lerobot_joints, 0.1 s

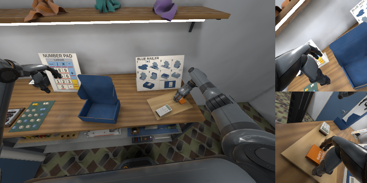R joints 45 42 -24 35 85 -98 -120, 552 -417 883, 1 1 -100, -31 95 1, 75, tips 17 1 124, 28 92 125, 6 92 124, -13 40 67. L joints 7 52 20 131 54 -95 20, 498 382 1199, 7 1 -100, -100 6 -7, 78, tips 16 0 124, 28 -94 125, 6 -94 125, -13 -40 67. Torso joints 767. Base. Head -6 49. Camera 127 -7 1518, 65 -7 -76, -10 -100 0
{"right_j1.pos": 45.0, "right_j2.pos": 42.1, "right_j3.pos": -24.2, "right_j4.pos": 35.4, "right_j5.pos": 85.3, "right_j6.pos": -98.4, "right_j7.pos": -119.7, "right_grip.pos": 78, "right_thumb_x.pos": 16.7, "right_thumb_y.pos": 0.7, "right_thumb_z.pos": 123.6, "right_index_x.pos": 27.7, "right_index_y.pos": 91.8, "right_index_z.pos": 124.7, "right_middle_x.pos": 5.6, "right_middle_y.pos": 92.2, "right_middle_z.pos": 124.3, "right_ring_x.pos": -13.1, "right_ring_y.pos": 40.2, "right_ring_z.pos": 66.7, "left_j1.pos": 6.9, "left_j2.pos": 52.4, "left_j3.pos": 19.6, "left_j4.pos": 130.7, "left_j5.pos": 54.2, "left_j6.pos": -94.9, "left_j7.pos": 20.1, "left_grip.pos": 81, "left_thumb_x.pos": 16.4, "left_thumb_y.pos": 0.4, "left_thumb_z.pos": 123.5, "left_index_x.pos": 27.9, "left_index_y.pos": -93.6, "left_index_z.pos": 124.6, "left_middle_x.pos": 5.6, "left_middle_y.pos": -94.4, "left_middle_z.pos": 124.7, "left_ring_x.pos": -13.1, "left_ring_y.pos": -40.3, "left_ring_z.pos": 66.9, "t1.pos": 766.8, "forward.pos": 0.0, "left.pos": 0.0, "turn_left.pos": 0.0, "pan.pos": -5.7, "tilt.pos": 49.4}

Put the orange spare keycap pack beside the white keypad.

{"right_j1.pos": 45.3, "right_j2.pos": 41.9, "right_j3.pos": -24.4, "right_j4.pos": 34.8, "right_j5.pos": 85.1, "right_j6.pos": -98.3, "right_j7.pos": -119.9, "right_grip.pos": 68, "right_thumb_x.pos": 16.7, "right_thumb_y.pos": 5.7, "right_thumb_z.pos": 123.6, "right_index_x.pos": 27.7, "right_index_y.pos": 86.8, "right_index_z.pos": 124.7, "right_middle_x.pos": 5.6, "right_middle_y.pos": 87.2, "right_middle_z.pos": 124.3, "right_ring_x.pos": -13.2, "right_ring_y.pos": 40.6, "right_ring_z.pos": 66.3, "left_j1.pos": 7.0, "left_j2.pos": 52.4, "left_j3.pos": 19.4, "left_j4.pos": 130.6, "left_j5.pos": 54.2, "left_j6.pos": -94.9, "left_j7.pos": 20.2, "left_grip.pos": 81, "left_thumb_x.pos": 16.6, "left_thumb_y.pos": 0.2, "left_thumb_z.pos": 123.5, "left_index_x.pos": 27.7, "left_index_y.pos": -93.8, "left_index_z.pos": 124.6, "left_middle_x.pos": 5.6, "left_middle_y.pos": -94.2, "left_middle_z.pos": 124.6, "left_ring_x.pos": -13.2, "left_ring_y.pos": -40.3, "left_ring_z.pos": 67.0, "t1.pos": 766.6, "forward.pos": 0.0, "left.pos": 0.0, "turn_left.pos": 0.0, "pan.pos": -5.9, "tilt.pos": 49.4}
